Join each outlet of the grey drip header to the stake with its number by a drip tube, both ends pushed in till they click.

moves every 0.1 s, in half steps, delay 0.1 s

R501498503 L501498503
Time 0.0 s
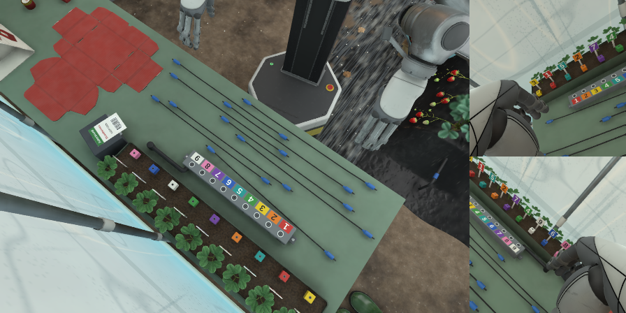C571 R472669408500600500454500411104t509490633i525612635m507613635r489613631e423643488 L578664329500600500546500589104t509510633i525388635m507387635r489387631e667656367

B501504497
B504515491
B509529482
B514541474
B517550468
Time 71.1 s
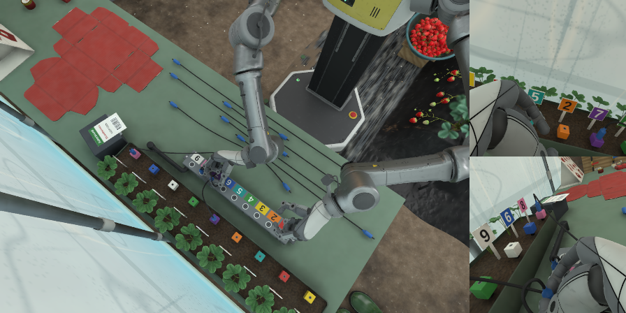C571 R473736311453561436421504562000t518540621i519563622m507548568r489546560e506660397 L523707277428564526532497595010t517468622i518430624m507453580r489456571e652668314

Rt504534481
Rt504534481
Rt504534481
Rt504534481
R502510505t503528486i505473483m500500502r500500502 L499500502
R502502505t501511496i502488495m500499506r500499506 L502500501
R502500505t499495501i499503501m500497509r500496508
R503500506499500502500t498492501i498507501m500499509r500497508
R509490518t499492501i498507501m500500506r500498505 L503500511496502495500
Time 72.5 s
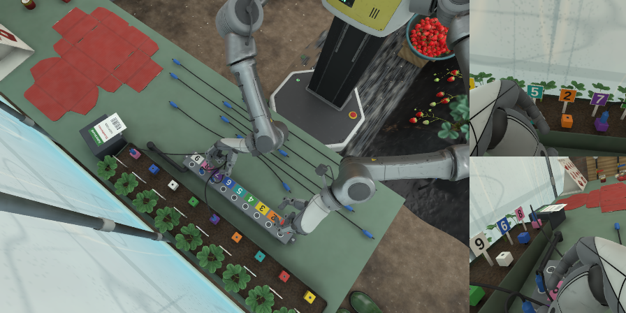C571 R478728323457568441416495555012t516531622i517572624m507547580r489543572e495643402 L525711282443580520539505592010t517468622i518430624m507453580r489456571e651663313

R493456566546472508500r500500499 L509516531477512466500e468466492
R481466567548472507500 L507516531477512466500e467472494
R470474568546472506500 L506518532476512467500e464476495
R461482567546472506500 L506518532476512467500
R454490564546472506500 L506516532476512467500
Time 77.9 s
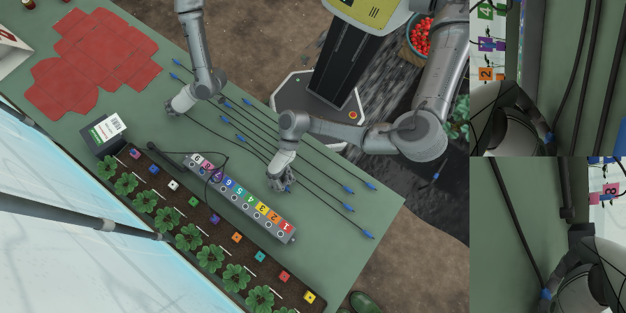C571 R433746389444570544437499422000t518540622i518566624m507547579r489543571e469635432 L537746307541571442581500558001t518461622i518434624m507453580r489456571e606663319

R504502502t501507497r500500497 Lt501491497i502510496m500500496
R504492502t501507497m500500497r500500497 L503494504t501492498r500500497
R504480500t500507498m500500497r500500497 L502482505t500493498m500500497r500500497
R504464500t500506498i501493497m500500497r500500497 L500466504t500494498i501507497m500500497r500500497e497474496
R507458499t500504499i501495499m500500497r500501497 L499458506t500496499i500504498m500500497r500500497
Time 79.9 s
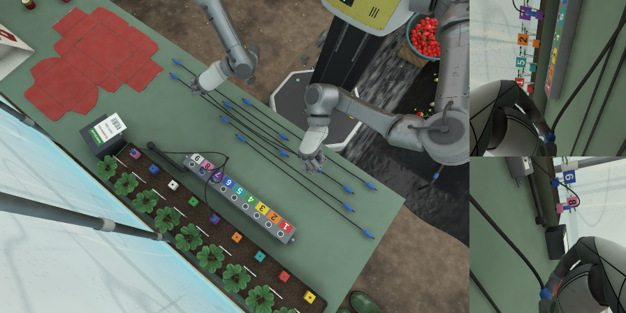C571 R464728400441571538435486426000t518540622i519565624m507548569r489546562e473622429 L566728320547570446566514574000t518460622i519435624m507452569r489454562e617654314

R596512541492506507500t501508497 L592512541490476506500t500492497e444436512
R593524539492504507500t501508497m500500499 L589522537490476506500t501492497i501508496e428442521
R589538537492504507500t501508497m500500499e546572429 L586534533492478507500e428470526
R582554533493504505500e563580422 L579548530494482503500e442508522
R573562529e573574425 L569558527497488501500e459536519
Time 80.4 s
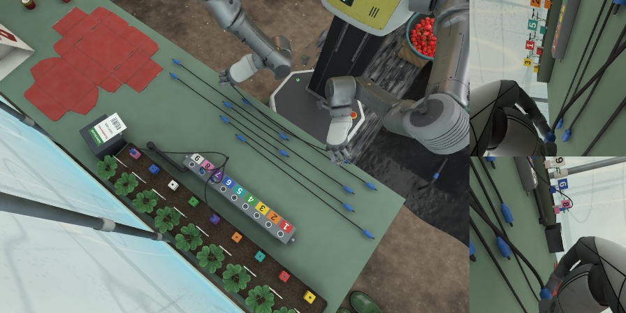C571 R487735409438571534433476429001t518540622i519565624m507549568r489546561e484638412 L588736329551569449550524583000t518459622i519435624m507451568r489453560e603645319

R551550519e555554450 L548550520498494499500e477538510
R528532512 L528534512e487530507
R510524507 L511522506500498500500t501494498i501507497e494516503
R500520500t501505498i501494497 L499518502t500496498i500504498
R496518498t500503499i500496498m500500501r500500501 L496518498t500497499i500504499m500501501r500501501
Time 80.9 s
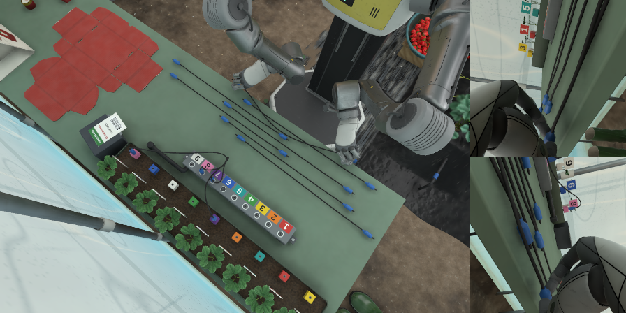C571 R494745411438570535433476430001t518540622i518565624m507549568r489546561e491648405 L595745331552569450548525584001t518460622i519435624m507451568r489453560e599652321

R498516499m500499503r500499502 L498516499m500501503r500501502
R498512499 L498512499r500501503
R500510500t501504499m500499502r500499502 L500510500t501496499
R498508499t501505499i501495498r500500501 L500508500t501495499i501506498
Rt501506498i501493498r500500499 Lt501494498i501507497m500500499r500500499
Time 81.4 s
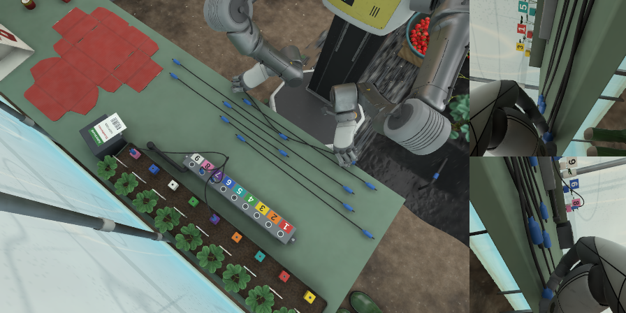C571 R494747411438570535433476430000t518540622i518566624m507547571r489545563e492650405 L595747330552569450548525584000t518460622i518434624m507452571r489454564e599654321

Rm500501498r500501498 Lm500499498r500500498
Rt500507498i501492498 Lt501494498i502508497r500499498
R501504498t501510497i502489496 L500504500t501491497i502512496
R503490495499500497500t502518493i504481491m500500501 L498492499502500501500t502483493i504519491
R505470487496500495500t503525488i505474485m500500501 L496476495502500505500t503475488i506526485
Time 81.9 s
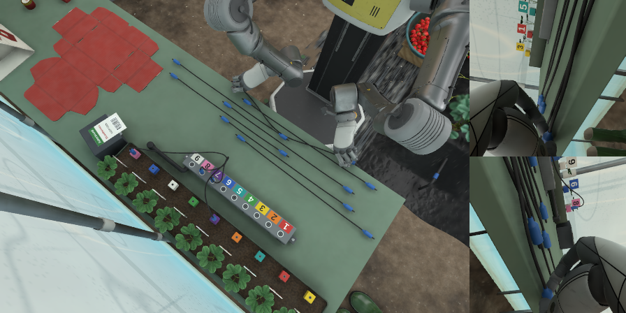C571 R494747410439571535433476430000t518541622i521565624m507548569r489546561e491649405 L595747330552569450547525584000t518459622i520435624m507451569r489453561e600653321

R508434471488502492500t503525487m500500499 L492444485504500513500t503475487
R515404454481502485500t503523489i500477486r500500499 L486416475509498522500t503477489i502523486m500500499r500500499e550400481
R518394439478502482500t502518492i501482490m500501497r500501498 L483408468511498526500t502481492i503518491m500500498r500500498e568384481
R518400430477504479500t502518493i502483492 L476410463513498527500t502486495i503513494e589392485
R519410420477504479500t503520491i503481490m500500499 L471416456514500530500t501487495i502511495e618420485
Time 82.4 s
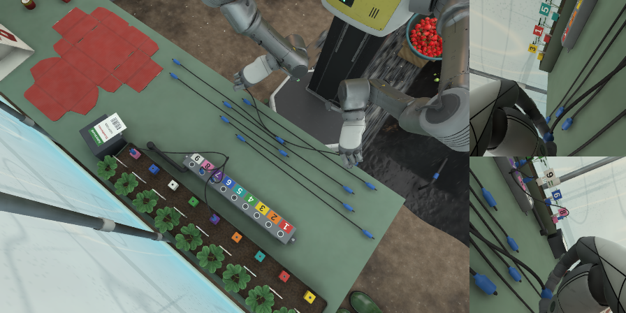C571 R498725396449583523428474436000t518540622i520564624m507549567r489547560e488624411 L590728323538582458541526587000t518460622i519436624m507451567r489453560e615630316

R521418412475502478500t503523490i503479488 L468422449514500530500t501487495e635450487
R524428406475502478500t503522490i504480489 L467428442512498529500t502485494i502515493e641480489
R525438405475502478500t503523489i504479488 L464434439512498529500t502482492i503517491r500500501e625490497
R525446400477502479500t504525487i505476486m500500501r500500501 L461440435511500531500t503479491i504519490e597484508
R523454395474502480500t504526487i504475485 L458446433511500531500t503477489i505522488e573478511
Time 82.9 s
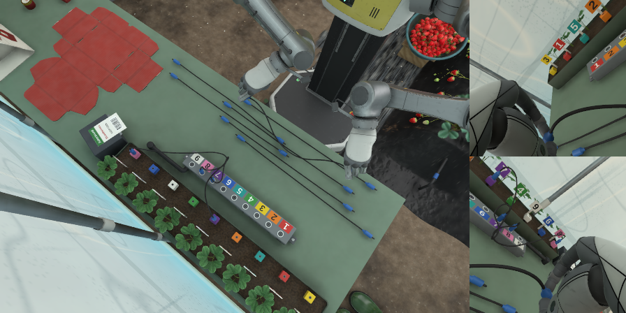C571 R505707370467594505421476443000t518541622i520564624m507549567r489547560e486610418 L579710308515594469534524591000t518459622i518436624m507451567r489453560e647621315

R524464393474502480500t504526487 L455454430511498531500t503475488i505524486e555484511
R526470392475502478500t504526487 L453462426513498531500t503474487i505525485e543490509
R527478390475502478500t504526486 L452470423514500530500t503474487e529500506
R527482388474502480500t504526486 L450474422512500529500t503474487e518508500
R527486388474502480500t504526487 L450480422511498531500t503474487e506514497
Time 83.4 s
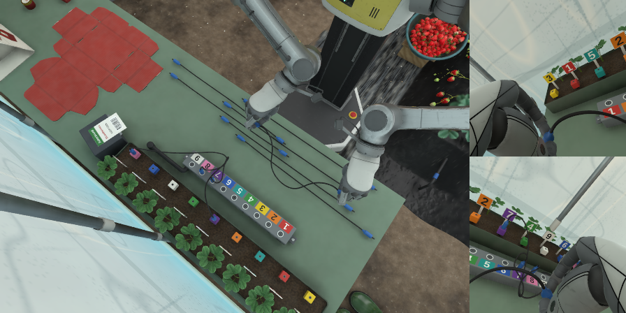C571 R512699339485598485416479450000t518541622i519564624m507549568r489547560e489613414 L565701289491598481527520594000t518459622i519436624m507451567r489453560e658618317

R526486389473502479500t504526487 L450482422511498531500t503474487e498518495
R526488389473502479500t504526487 L450486422513498531500t503474487e490522493
R527492390475502478500t504526487 L447488423513498531500t503474487
R526494389474502480500t504526487 L448490421511498531500t503474487
R526496389474504480500t504526487 L448492421512498529500t504474487
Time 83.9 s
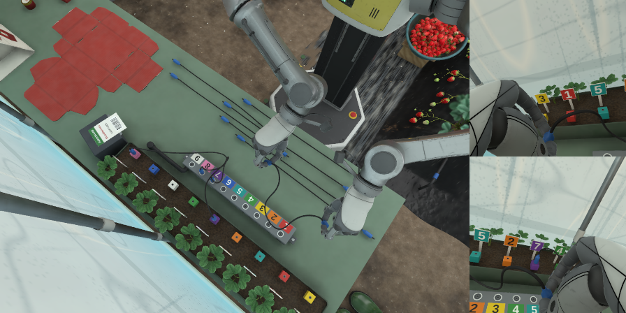C571 R520696307502593464411485456000t518541622i519564624m507549568r489547560e496623405 L550697268465593493521515597000t518459622i520436624m507451567r489453560e656623315

R527502388473504479500t504526487 L448496421512498529500t504474487e462534487
R527508388473502479500t504526487 L447500423511498531500t504474487
R522524392473502479500t504526487 L447506423513498531500t504474487
R520544400474504480500t504526487 L449516424514498530500t504474487
R518576422474504480500t504526487 L453536430512496529500t504474487
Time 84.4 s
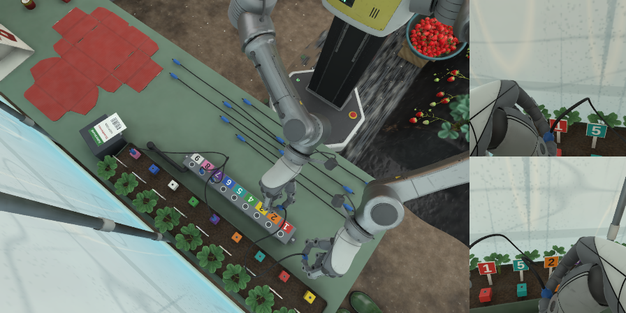C571 R526699276518582445408494461000t518541622i519564624m507549568r489547560e511639394 L535697247442581504517507598000t518459622i520435624m507451567r489453560e645633312

R516604447474502480500t504526487 L459558440510496528500t504474487
R512620472477502484500t504526487 L472582463509498522500t504474487
R511620492483502489500t504526487i505476486 L486590484505498516500t504474487
R510592503489502494500t504526487 L496574498t504474487
R507558508495502497500t504526487 L502548505t504474487
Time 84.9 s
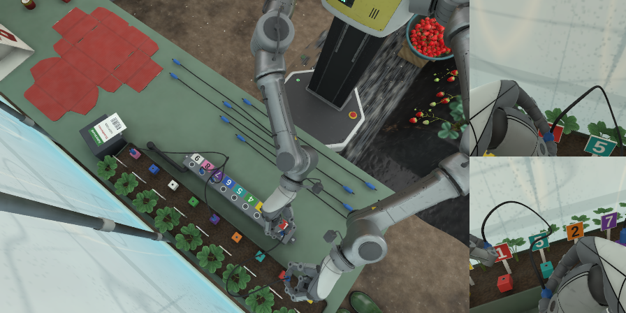C571 R529726266526569432407499463000t518541622i519564624m507549568r489547560e522661390 L529715237430570509516503599000t518459622i520435624m507451567r489453560e636656312

R503524511t504526487 L501520507501498503500t504476488i504523487
R502508510t503521490i504480490m500500499r500500499 Lt503482491i503518490r500499499
Rt503516493i503485493m500500498 Lt503487494i502513494m500499499
Rt502512495i502489495m500500499 Lt503488495i501512494
hold
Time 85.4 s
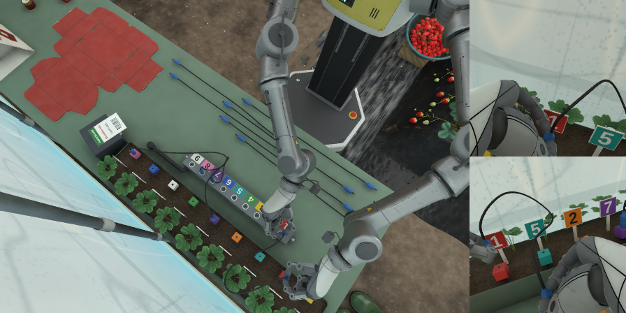C571 R530729267526568432407500464000t518540622i519564624m507549566r489547559e524663390 L529717238429569509515503599000t518459622i520435624m507451566r489453559e636660312

Rm500500501 Lm500501501r500501500
R500496509 L499498506
R499496511 L499498511
R499496511
hold
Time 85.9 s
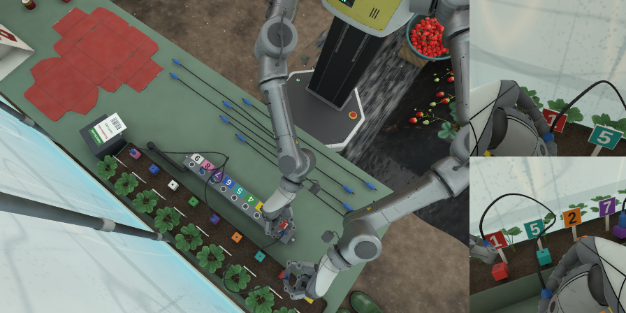C571 R530729268526568432407499464000t518540622i518564624m507549567r489547559e523663390 L528717238429569509515502599000t518459622i519435624m507452567r489453560e637660312

hold
hold
R500508504497498496500 L499508502506502501500
R500516504495498493500 L499514497511502501500
R497518505 L499512497508500502500t503486495i502513494r500500501
R499512506 L501508503
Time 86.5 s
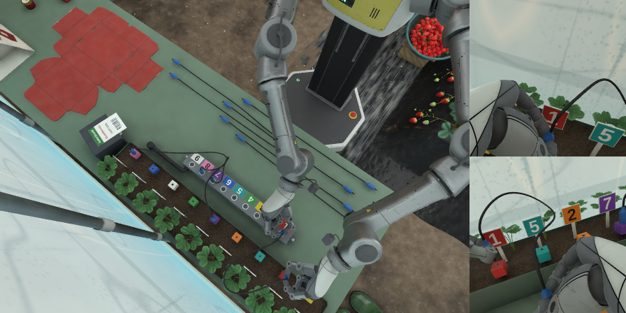C571 R530732267529566431407502463000t518540622i518564624m507549567r489547559e523665391 L528720237428568513516498599000t518459622i519435624m507452567r489453560e633658312

R501508507 L503510506t503487495
R502506505 L503510506i502512495
R499508506 L502512505
R499510506t503515494i503486494r500499501 L500516504t503485494i502515493
Rt503518492i503483492 L500518504t504482492i503517491
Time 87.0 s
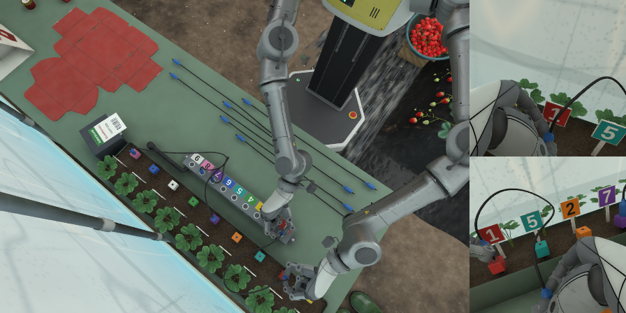C571 R530734268529566430407501463000t518540622i519564624m507549567r489547559e525667391 L529721237428568513515498599000t518459622i519435624m507452567r489453560e632660312

Rt503521490i503481490 Lt504480491i504519490
R499504502t504523489i504479489 L499510502t504477489i504521489
Rt504525487i503477486 Lt505474487i505523487
Rt504526487i501476485 Lt505473486i505524486
Rt505526487i504476486 Lt505473486
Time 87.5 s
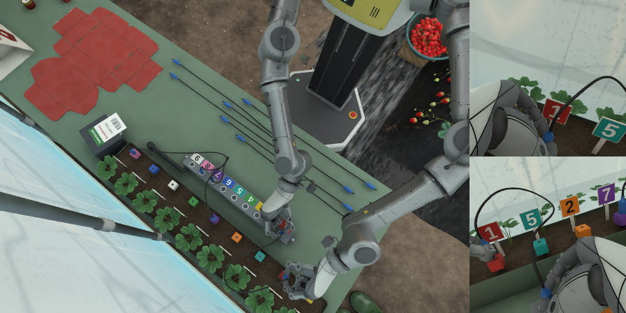C571 R530735268529566430407502463000t518540621i520564624m507549567r489546560e526668391 L528722238428568513515497599000t518460622i519436623m507452567r489453560e632660313

R498502504t505527487 Lt505473487
Rt505531484i505473483 Lt506469483i506527483
R498502504502500496500t506535480i507469479 L500508504497500496500t506464479i507530479
R497502501505500494500t506536479i507469478 L498508504495500493500t506464478i507531478
R496506503t506536478 L498514504494500495500t506464478
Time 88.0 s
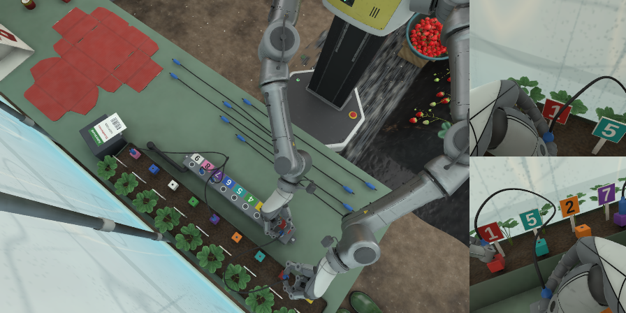C571 R530735268530566431407503463000t518540622i519564623m507549567r489546560e526668391 L528722238429569512515498599000t518460622i519436623m507452567r489453560e632660313

R498510504t506535478i507468477 L499520502t506464478
R498516504t506535478 L502526501t506464478
R498520504t506535479 L502530501t506464478
R496524503t506535479i507468478 L503536499501498498500t505464480i507532477
R496526503t504534480i507467476 L503538499t505465480
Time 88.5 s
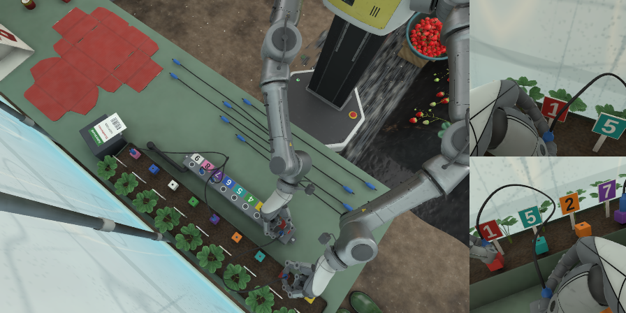C571 R530736268531566432407504463000t518541621i519564623m507549567r489546560e528670391 L528724238429570511515501599000t518460621i519436623m507452567r489453560e631664313

Rt504534480 L503536499t505464480
R496518503t504534480 Lt505465479
Rt504534480 L503528499t505465480
Rt504534480 Lt505465480
Rt504534480 Lt505465480
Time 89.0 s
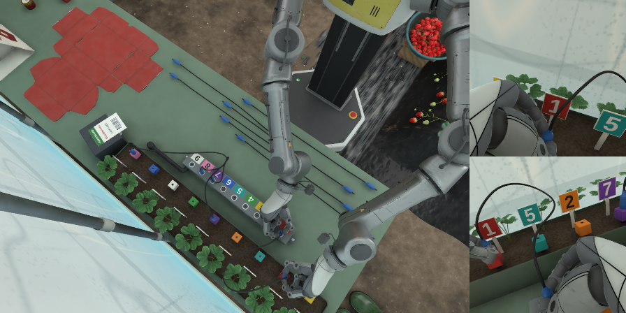C571 R530737267531566432407505463000t518541621i519565623m507549567r489546560e529671390 L528725238429570510515501599000t518459621i520436622m507452567r489453560e631664313

Rt504534480 Lt505465480
R496516503t503527487i505473484 L503526499t503472487i504526485
R497508505t501510497i501490496 L502512501501500498500t501490496i501510496
R501500507500500500500t500499500i500500501 L504500502500500500500t500501500i499500500
R500498509i500501500 L504498505i500499500
R501496512i500501500 L508496506i500499500
R497482528500498500500t500500499 L520486508t500500499i500499500
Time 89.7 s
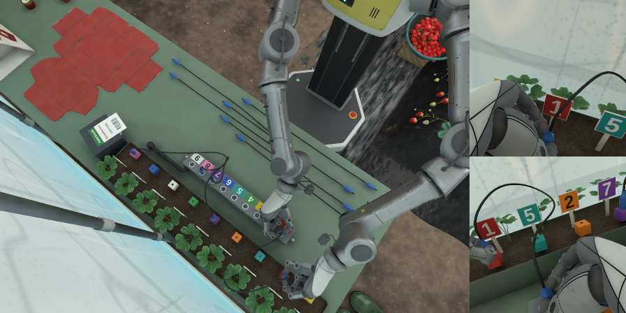C571 R530737268531566432407505463002t518539621i519566624m507549567r489546560e524668391 L528725238429570510515500599003t518462622i519435622m507452567r489453560e634664313

R492464550503498504500t500498499i500502499 L538474513496502498500t500502500i500497500e534474495
R491444574516494513500t500496500i500503499 L559466526492506485500t500503500i500497500m500500501e553444494
R493432591529490522500t499495501i499503500m500499505r500498504 L575464539488508471500t499505501i499497501m500501506r500502505e558422492
R496434595539488529500t499496501m500499506r500499506 L577472547484512460500i499499501m500502508r500503507e547402497
R495444592545486535500t499497501m500500506r500499506 L575482550480514451500m500502508r500503507
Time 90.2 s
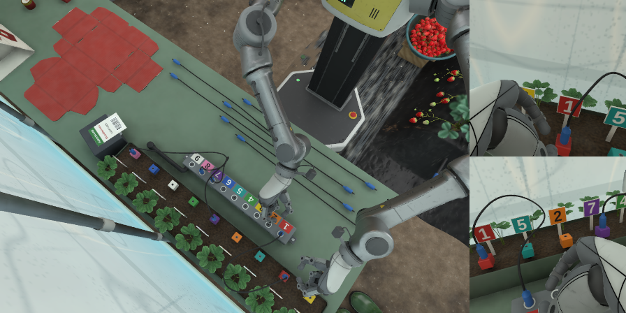C571 R528726284526578442409499459008t517535621i519570623m507548570r489545563e504649397 L542719242440580507519505598007t517466622i519431623m507453571r489455563e649649311

R486458592547484536500m500500506r500499506 L572488548480516447500t500502500m499500506r500501505
R475474593548484534500m500500506r500499505 L573498547480516447500m499499504r500500504
R464486592548484534500t500499500m500499505 L574504545478516446500i500499500m500500502
R459498592549486536500m500500502 L574510545478516446500m500500502e498446508
R454506589549486536500m500500501 L573514542479516444500e496458507
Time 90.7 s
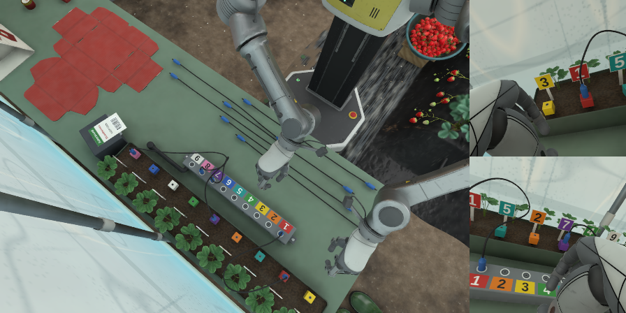C571 R521719309502598481417491445010t517532622i518570623m507547579r489544571e500632400 L564718253481598494536513592010t517468622i518430623m507453579r489457571e655629314

R453514586547486536500 L574516540479514444500e503484504
R451520585547486536500 L572524539478514446500
R452526583547486536500 L570530538478516446500e499514497
R455532583547486536500 L568538538478516446500e494522495
R458542582547486536500 L565546536478514446500e487542491
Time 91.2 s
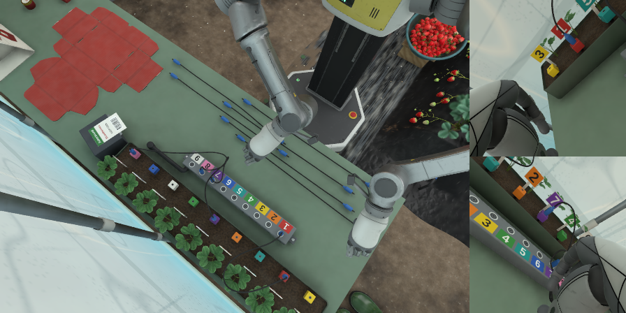C571 R507724333471594520428492432010t517532622i518570623m507547580r489544571e501628400 L585724262525593473554510584010t517468622i518430623m507453580r489457571e658629314

R461554579547486536500 L560554536478514446500e483558489
R466562575543486534500 L555560533480512451500e483562489
R475552557529490522500 L542550524487508469500e486548493
R486534536515496510500 L526534516495504484500
R494518520 L512514508
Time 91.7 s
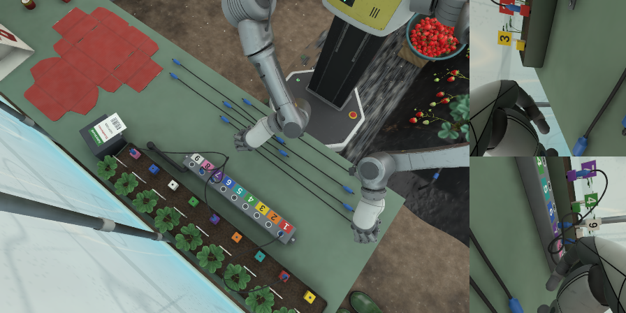C571 R498737352446572544437499422010t517532622i518570623m507547580r489544571e505636397 L600737268553572455564501577010t517468622i518430623m507453580r489457571e656641312

hold
hold
hold
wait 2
R499498502499500502500
R500500500 L499496502
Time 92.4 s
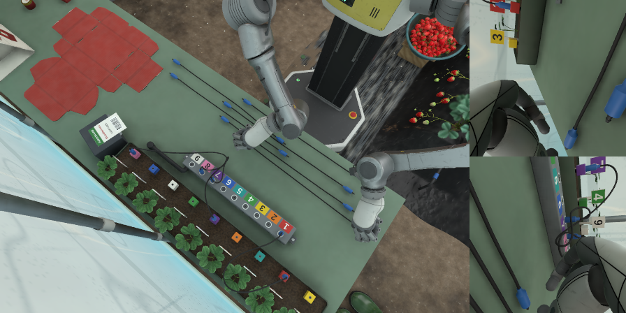C571 R497738353445571545437500423010t517532622i518570623m507547580r489544571e505636396 L601738268554571455564500577010t517468622i518430623m507453580r489457571e656641312

R500500500500500500500
L499498502
hold
hold
R504510509 L499512502
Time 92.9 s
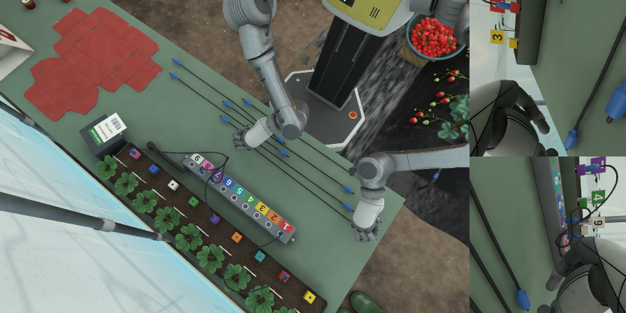C571 R497738353445571545437500423010t517532622i518570623m507547580r489544571e506637396 L600738268554571455564500577010t517468622i518430623m507453580r489457571e655641312

R507524513500502500500 L497526501498498499500
R506528510 L497528501
R502526505 L499524502
R498520504 L501520503
R500516504 L500514504499500502500
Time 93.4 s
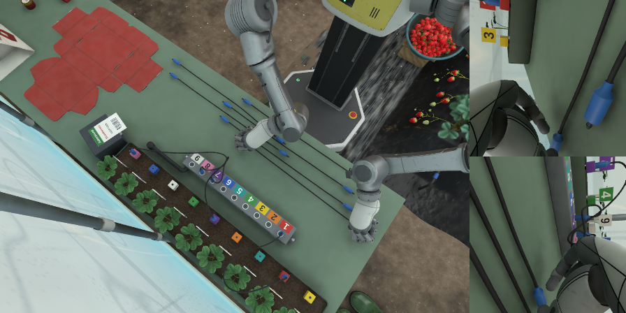C571 R498745354446571545436500423010t517532622i518570623m507547580r489544571e507642395 L600745268555570455563500577010t517468622i518430623m507453580r489457571e653647312

R501512503 L498508504
R499508502 L499508502
R499504502
L501502503
hold
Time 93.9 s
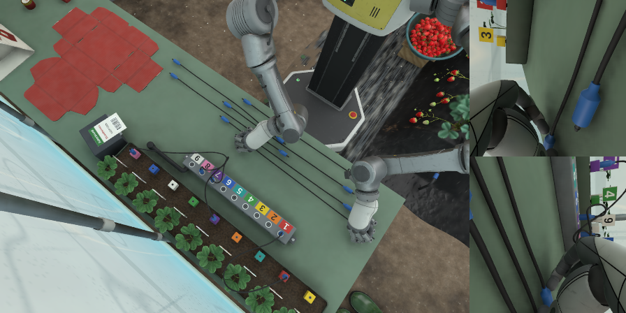C571 R498747354446571545436500423011t517531622i518570623m507547580r489544571e507643395 L600747268554570454563501577010t517468622i518430623m507453580r489457571e652648312

Lt500498500i500502500
Ri500499501 Lt500495499i500505499m500500497r500500498
R501502503t500504501i500496501 L501500503t500492498i501508498r500500497
R501500503 Lt500492498m500500496r500500497
Rt501505500i501495500 Lt500494499i501506498m500500497r500500497
R498502504t501506500i501494500 Li501505499m500500497r500500497
Ri501494500 Lt500496500i501505499m500500497r500500497
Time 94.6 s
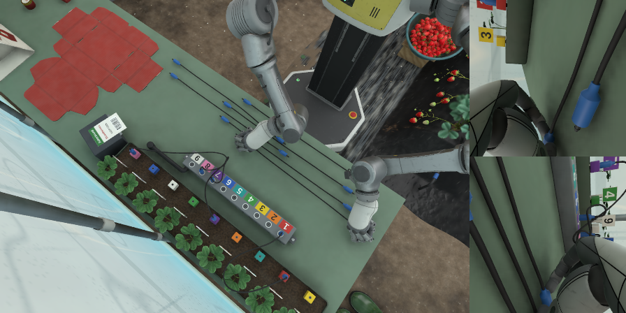C571 R498746354446571545436500423008t517533623i519565624m507547580r489544571e507643395 L600747268554571454563501577001t518461621i519435622m507453575r489457567e652648312

Rt500501499i500494499 Lt500496499i501506498m500500497r500499497
Ri500494499 Lt500495499i501506498m500500497r500499497
Rt500504499i500498499 Lt500495498m500500497r500499497
Rt501508499i501496498m500500499r500500499 L501502503t500494498m500499497
Rt501511497i501494496m500500496r500500497 L501500503t500494498r500499498
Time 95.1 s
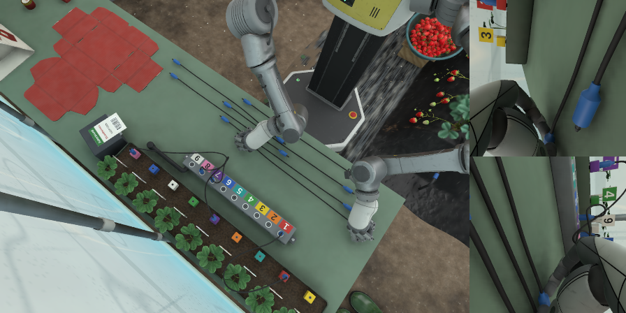C571 R498746354446571545436500423005t517533623i519560624m507547580r489544571e507643395 L600747268554571454563501577000t518461621i519436622m507453570r489455562e652648312

R499494502t501511497i501493496 L501490503
R500482500t501511497m500500497r500500497 L500480504t500495499m500499499r500498499e498482499
R503466499t501510497m500500497r500500497 L497464505t500496499i501505499
R504458500t501507498i501495498m500500497r500500497 L495458506t500498500i500502500
R504468502t500504499i500497499m500500497r500501497 L496470507t500499500m500500502r500501502
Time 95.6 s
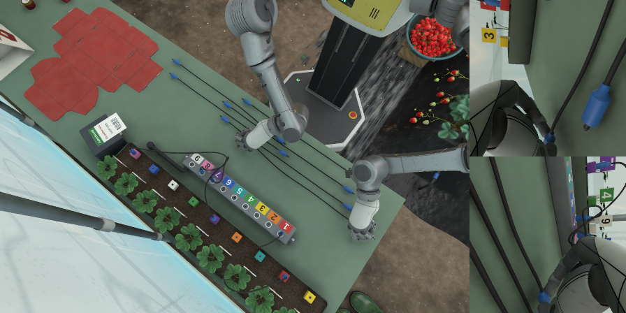C571 R499742354446571545436500423002t517536622i519560623m507548574r489544566e507638396 L599742268554571455564501577001t518461622i519436623m507452568r489453560e654644312

Rm500500497 L500486504
Lt500497499i500503499m500501503r500501503
Rm499500500 Lr500501502
hold
hold
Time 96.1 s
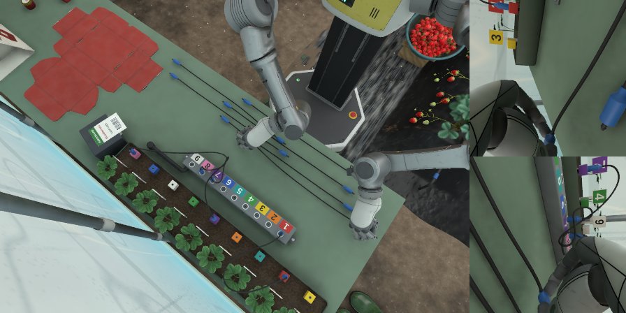C571 R499740353446571545436500423002t517535623i519561624m507548571r489545564e506637396 L599740269554571455563501577001t518462622i519436623m507453571r489455564e654643312

R502484514 L501482516
R501470530497502501500 L501466532499498502500
R501458555493504505500 L503452560495496504500
R503454578491504509500 L503448585490492506500m500500501e506486501
R504462592489504508500i501496498e480468517 L505458599487492507500t500496499i501504498e494498499
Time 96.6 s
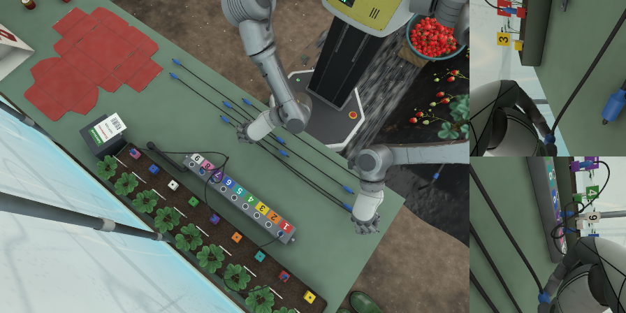C571 R499733361445571544435496424002t517535623i519561624m507548572r489545564e504629398 L600733277553571454562504578001t518462622i519436623m507453571r489455564e657639313

R503476598489506508500t501506498i501495498 L504474606489492508500t500495499i501505498m500499499r500499499e481514497
R502492600491508509500i501494497m500500499r500501499 L505490608489490508500t500494498i501506497m500499498r500499498e470530493
R503502598490508511500t501507498i501493497m500501498r500501498 L506502607490490506500t500494498i501507497m500499497r500499498e459544492
R504514588493506510500t500508498m500501497r500501498 L504514597491492504500t500493498r500499498
R505524577494504508500t501509497i502492496r500501498 L502524587491492504500t500493498e437556495
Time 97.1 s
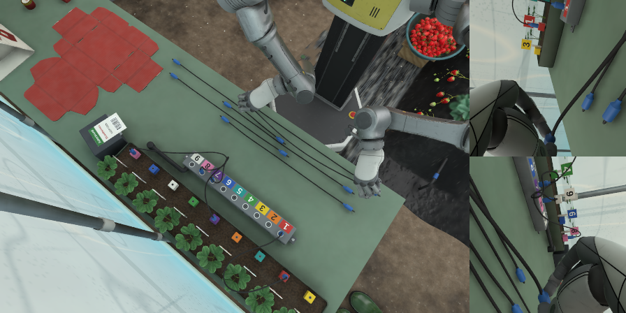C571 R500729386441571539433483428002t517536623i519560623m507548570r489546562e500628401 L602728304551571451555517582001t518461622i519436623m507452569r489454562e650647312

R504532572494504508500t501509497 L501538581493494505500t500493497m500500499e376506497
R503550573495504506500t501507498i501493497m500500499 L502556580494494503500t500493497i501507497e316482508
R500556565495504504500t500505498i500496498 L503556569495496502500e319492524
R500546543t500504499i500497499m500500501r500499501 L503544547e390512522
R502528521m500499503r500499502 L501528523e450518515
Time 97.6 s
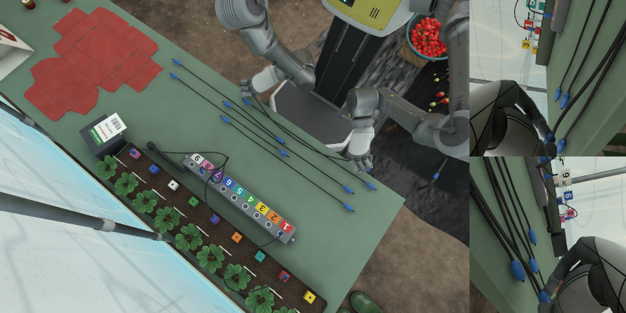C571 R501741404438570537431476431002t517536622i519560624m507549568r489547561e501643399 L602740323550570448552524582001t518461622i519436623m507452568r489453561e616650315

R503520506r500499502 L503524508t500494499i501506498r500500499e478518509
R500518500i501496498m500500502r500499502 L500520500500498500500t500497499i501504499e489512503
R496518498 L496518498t500498499i501503499m500500501r500501501e495510502
R496514498 L496514500t500497499m500500503r500501503
R498512499 L497510501t500497499m500501503r500501503
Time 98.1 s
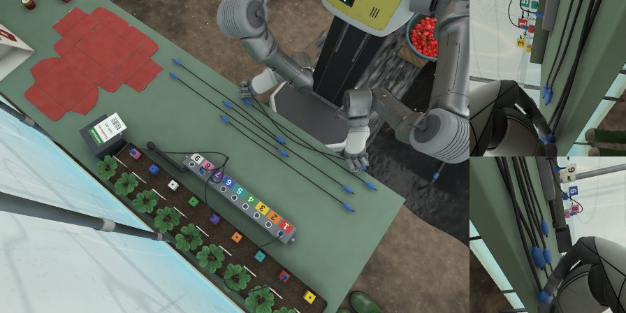C571 R501746404438569537431476431002t517536623i519561624m507548571r489545564e501648399 L602746324551570449551524583002t518462622i519436623m507452569r489454561e613654316

R497512501i500495498m500500501 L499508502
Rt501505499i501494498m501500500 L500506500t500496499i500505498
Rt501506498i501493497m500500499r500501498 Lt500495499m500500499r500500499
Rt501507498m500500497 L500504500501500498500t500494499i501507498m500499498
Rt501508498i502492497r500501498 Lt500494498r500499498
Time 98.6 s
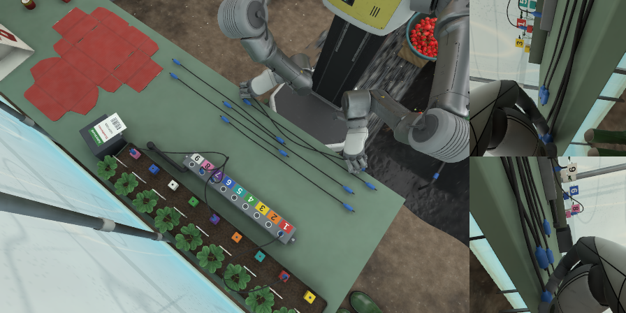C571 R501747404438569537431475432002t517536622i519561623m507548571r489545563e501648399 L602747324550570449551524583001t518461622i519435623m507452570r489455563e613654316

Rt501508498m500501498r500501498 Lt500493498i501508497m500499498
R500502500t501513496i502487495m500501500r500500499 L498500499502500501500t501489496i502513495m501500500
R503488495499500497500t502521492i504479489m500500501r500500501 L494486499t502480491i504520489m500500501r500500501
R503462486494500495500t503526488i506475484r500500501 L487462495505500507500t502475488i505524485m500500501r500501500
R503422468487500486500t503526489i505477485m500500499r500501500 L475428487510500516500t502479491i504520489m500500499r500500499
